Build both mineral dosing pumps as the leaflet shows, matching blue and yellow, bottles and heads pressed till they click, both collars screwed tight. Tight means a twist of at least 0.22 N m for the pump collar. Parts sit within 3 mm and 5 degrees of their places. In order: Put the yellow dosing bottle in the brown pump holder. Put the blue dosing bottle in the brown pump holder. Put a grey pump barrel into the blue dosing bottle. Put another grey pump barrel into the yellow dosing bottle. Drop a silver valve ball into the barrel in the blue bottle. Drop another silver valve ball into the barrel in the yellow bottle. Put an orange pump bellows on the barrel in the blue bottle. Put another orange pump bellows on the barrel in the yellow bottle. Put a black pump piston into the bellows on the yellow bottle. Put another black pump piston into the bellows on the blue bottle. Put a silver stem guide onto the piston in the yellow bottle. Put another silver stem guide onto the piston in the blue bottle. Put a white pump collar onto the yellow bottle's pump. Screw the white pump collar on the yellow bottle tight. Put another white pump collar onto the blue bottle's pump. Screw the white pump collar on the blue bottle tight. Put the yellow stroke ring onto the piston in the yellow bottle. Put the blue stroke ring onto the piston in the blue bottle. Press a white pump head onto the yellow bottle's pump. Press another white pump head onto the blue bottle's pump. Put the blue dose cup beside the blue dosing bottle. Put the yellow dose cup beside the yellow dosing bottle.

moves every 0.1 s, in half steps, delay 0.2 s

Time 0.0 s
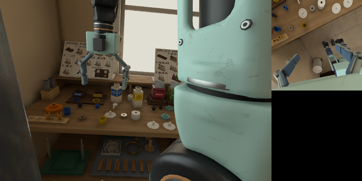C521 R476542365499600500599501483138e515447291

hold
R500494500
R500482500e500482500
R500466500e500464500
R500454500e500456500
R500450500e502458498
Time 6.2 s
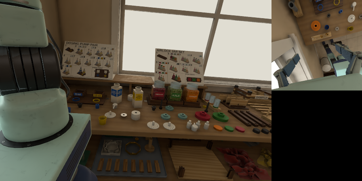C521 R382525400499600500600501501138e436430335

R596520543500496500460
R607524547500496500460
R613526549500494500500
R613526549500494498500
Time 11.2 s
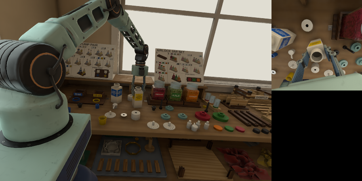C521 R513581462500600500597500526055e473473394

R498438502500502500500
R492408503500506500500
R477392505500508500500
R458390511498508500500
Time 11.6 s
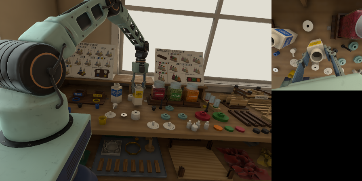C521 R513574462500600500597500525055e472470392

R439398519498508500500
R425408523500508500500
R410432526500508500500
R396460532500508500500
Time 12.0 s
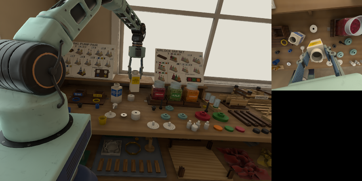C521 R504551464500600500598500519055e465461388

R385486535500508500500
R381496536500508500500
R383498535500508500500
R385500535500508502500
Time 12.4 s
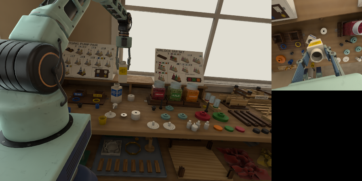C521 R482541470501600500599499513055e455458387

R392522532500508502500
R406558527502508500500e451530522
R423586523502508500500
R435596519500506502500
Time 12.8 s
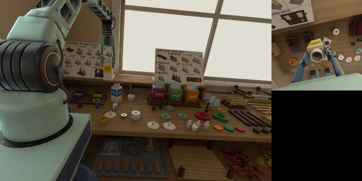C521 R456542477500600500600500507055e444463391

R454584515500504502500
R473562509502502500500
R488536503
R496512500
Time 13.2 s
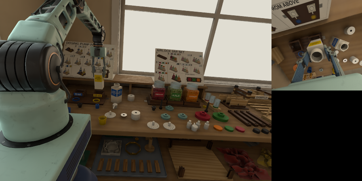C521 R442562482500600499600500502055e437472397

hold
R500498500
hold
R502502502
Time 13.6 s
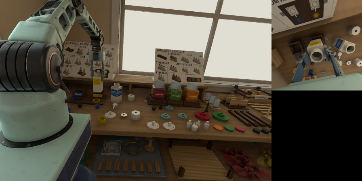C521 R440566482500600500600500501055e436473398

R505504505
R505512507
R504524504
R502534502
R500534502
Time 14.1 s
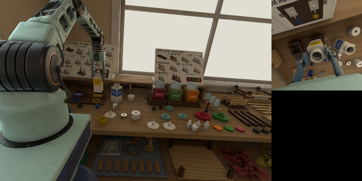C521 R441568483500600500600500501055e436474399

R500528500
R500520500
R500514498
R500516498
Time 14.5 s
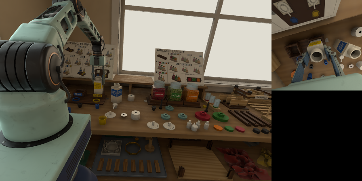C521 R441575483500600500600500501055e436478400

R500520500
R500520500
R500526500
R500534500
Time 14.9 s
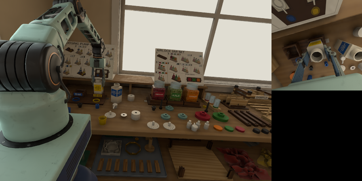C521 R441578483500600500600500501055e436479401

R500536500
hold
R500524500
R500504500
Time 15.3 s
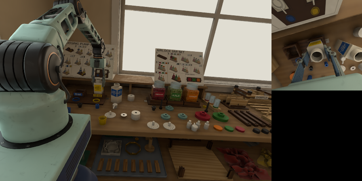C521 R441578483500600501600500501055e437480401

R500494500
R500492500
hold
hold
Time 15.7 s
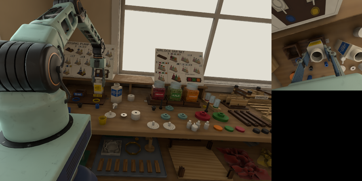C521 R441578483500600501600500501055e437478401

R500498500500500500500
hold
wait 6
R500500500500500500525
hold
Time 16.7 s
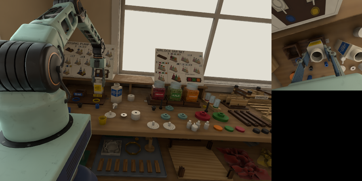C521 R441578483500600501600500501055e437478401

hold
hold
hold
hold
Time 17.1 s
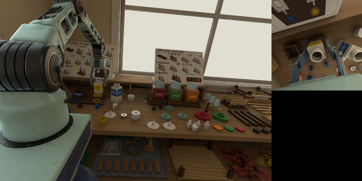C521 R441578483500600501600500501080e437478401

R500496500
R500478500
R500454500
R502430498498504500500
R510418497498508500500
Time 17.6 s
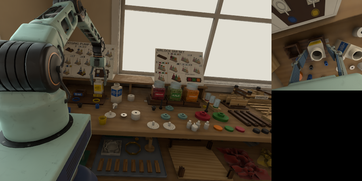C521 R441575483500600501600500501080e437478400

R531428490500520500500
R552448482500530500500
R569472478500534500500
R577492475498536500500
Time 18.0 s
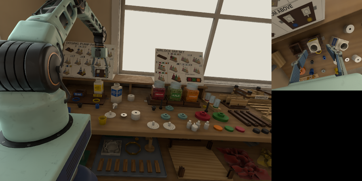C521 R446559482500600501600500490080e438471397

R580500473498536500500
R579502475500534500500
R577504475500532500500
R569508478500530498500
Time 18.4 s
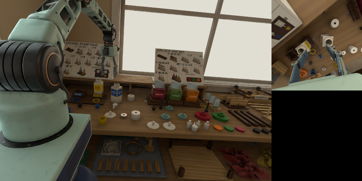C521 R463557477500600500593500464080e444466394

R544516487500524498500
R519522494500516500500
R506516497
hold
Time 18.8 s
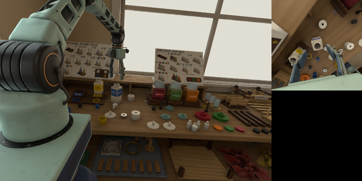C521 R475559473500600500584500446080e448465393

hold
hold
R500502500
R500512500
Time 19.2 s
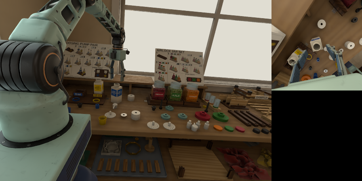C521 R475561473500600500583500444080e449465393

R500526502
R500546502
R500564502
R500566502
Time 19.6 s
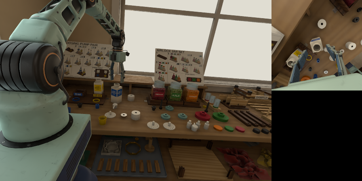C521 R475565473500600500583500444080e449466394

R500560500
R500544498
R500528498
R500512500
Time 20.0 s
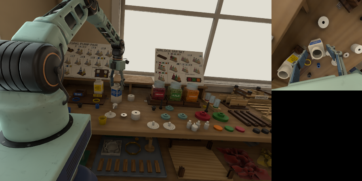C521 R475579473500600500583500444080e449472398

R500504500
hold
hold
R500500500500500500460
R500500500500500500460
R500500500500500500460
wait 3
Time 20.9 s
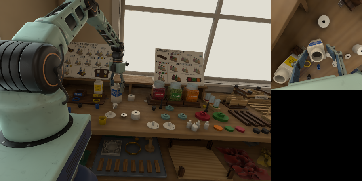C521 R476581473500600500583500444080e449473399

R500500500500500500460
R500500500500500500460
R500500500500500500460
R500500500500500500490
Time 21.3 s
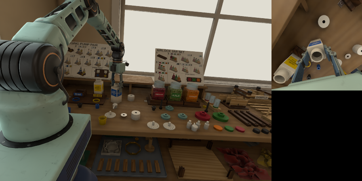C521 R476581473500600500583500444055e449473399

R500488500500500500490
R500468500500500500490
R496438502500494500500
R492406503500486500500e490466479
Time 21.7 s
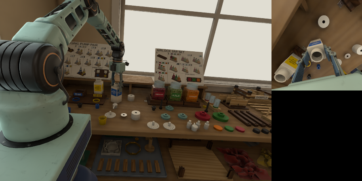C521 R476580473500600500583500444055e449473398

R479388504498482500500
R461384506498480500500
R447390508498480500500
R436394511500480500500
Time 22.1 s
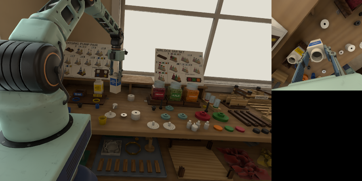C521 R472559474500600500589500453055e448466394

R422418513500480500500
R399452516500480500500
R385484519500480500500
R377496520500480500500
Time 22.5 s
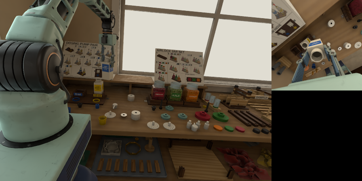C521 R456538476500600500595500468055e443460389

R379500520500482500500
R379504520500480502500
R391528518500480502500
R414570514500480500500
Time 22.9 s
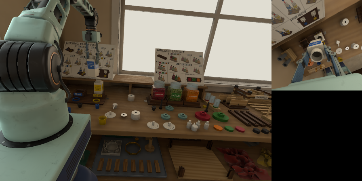C521 R430537480501600500598499482055e433464391

R434598510500480502500
R443606509500482502500
R457590507502488502500
R471566503
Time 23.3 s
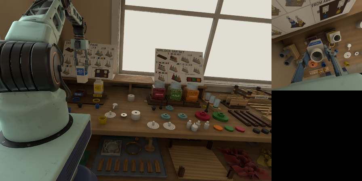C521 R411553482501600499600499498055e425474396

R488536501
R498514500500500500500
hold
hold
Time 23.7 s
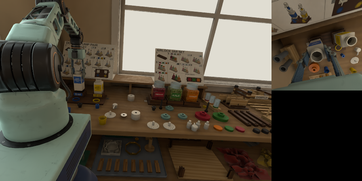C521 R406566483500600500600500501055e422480398

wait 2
R500504500
R502512500
R502522500
R502530498
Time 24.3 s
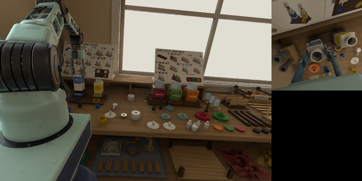C521 R406566483500600500600500502055e422480398

R500534498
R500534500
R500524500
R500516500
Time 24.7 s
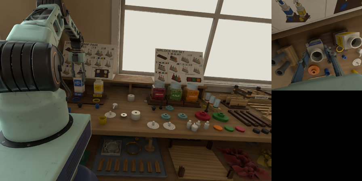C521 R406572483500600500600500501055e422482399

R500514500
R500518500
R500520500
R500522500
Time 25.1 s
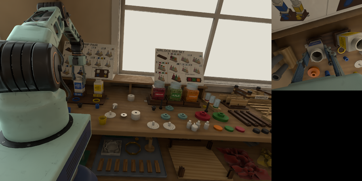C521 R406577483500600500600500501055e421484400

R500530500e490512501
R500538500
R500538500
R500534500
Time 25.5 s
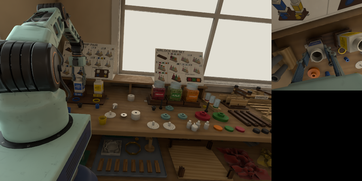C521 R406578483500600500600500502055e421485400

R500516500
R500498500
R500494500
hold
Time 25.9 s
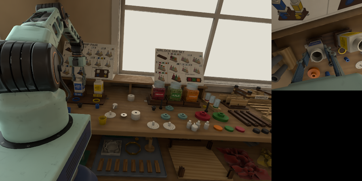C521 R406578483500600500600500501055e420485400

hold
R500498500500500500500
hold
hold
hold
R500500500
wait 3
R500500500500500500517
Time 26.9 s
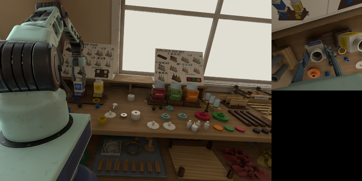C521 R406578483500600500600500501055e420484400

hold
hold
hold
R500496500
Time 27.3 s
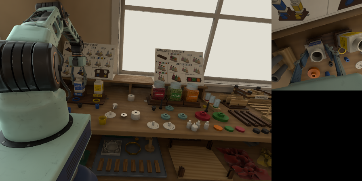C521 R406578483500600500600500501072e420484400

R500482500
R500462500
R498436500
R492422499502496500500
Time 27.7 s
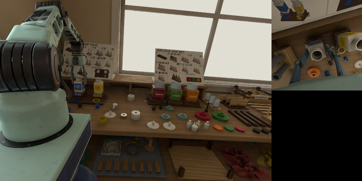C521 R406575483500600500600500502072e420483399

R470426497506486499500
R444440496512476499500
R422466493514470502500
R412488492514470504500
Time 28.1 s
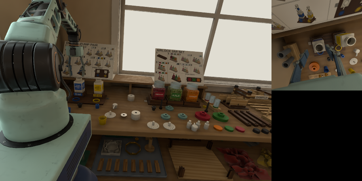C521 R401560482500600504600500509072e420476396

R410498494514472504500
R410498492514472504500
R408498491513472506500
R408500491513470506500
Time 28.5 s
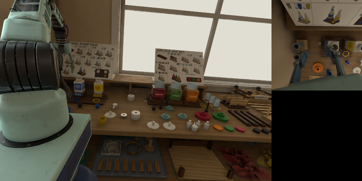C521 R382557480496599514595500531072e414470390

R412504492513472506500
R426508493511476507500
R450516494507482507500
R478520497505488505500
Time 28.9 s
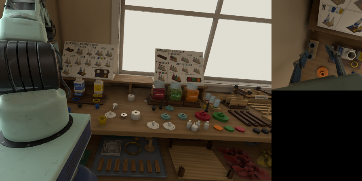C521 R363557478488597522586499551072e409469386

hold
R500502500
hold
hold
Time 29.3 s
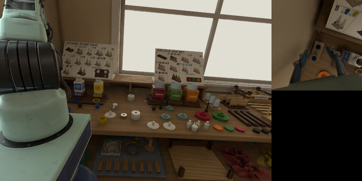C521 R358560477483595525582500557072e408469385

R502512502500500500485
R503522506
R501534510
R499540512
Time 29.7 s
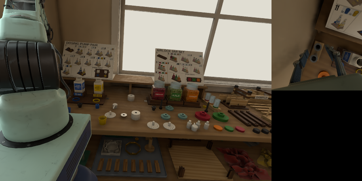C521 R358561478483595525582500557068e408469386

R497536508
R497524506
R498512504
hold
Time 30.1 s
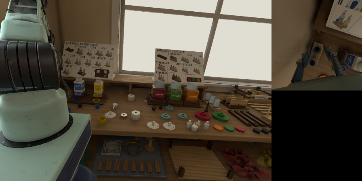C521 R358569480483596524582500557057e407474388

hold
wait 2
R500500500500500500460
R500500500500500500460
R500500500500500500460
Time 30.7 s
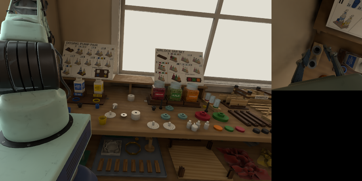C521 R358570480483595525582500557057e407475389

R500500500500500500460
R500500500500500500490
R500500500500500500490
R500496500500500500490
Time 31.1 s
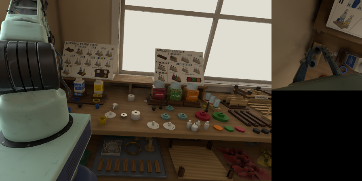C521 R358570480483595525582500557038e407475389

R500482500
R500462500
R500434500
R502410500
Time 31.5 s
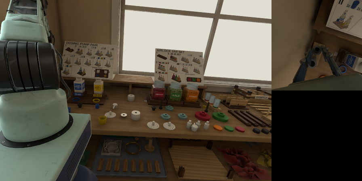C521 R358569480483595525582500557038e407475389

R512400499498510500500
R526404501498520500500
R550422502500528500500
R572436500500534500500
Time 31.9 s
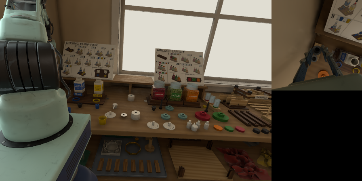C521 R359550480484595525584500554038e409469386

R589448500500534500500e517460474
R594454503500536498500e519466476
R593464501498536498500e522472482
R597472501498534498500e522474484
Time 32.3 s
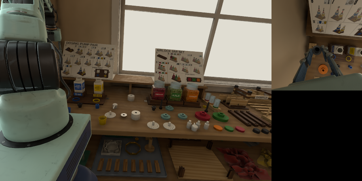C521 R374535481490595528594501533038e413460380

R600482502500530500500e526476487
R595494501500524500500
R572504502500514498500
R542508501
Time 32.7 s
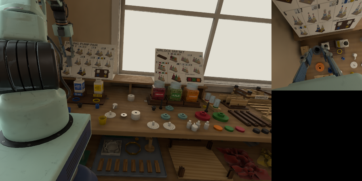C521 R395529481497596529600500508038e418453376

R518508500
R504502500500500500500
hold
hold
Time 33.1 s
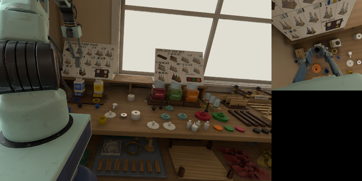C521 R406530482500595530600500502038e422452375

R500510498
R500522498
R500536498
R498548500
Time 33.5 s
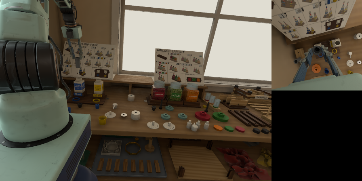C521 R406532481500596530600500502038e422452376

R500556500
R500556500
R500556500
R500556498
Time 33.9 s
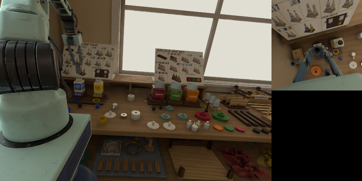C521 R406543481500596529600500502038e421453377

R500556500
R500556500
R500550500
R500542498
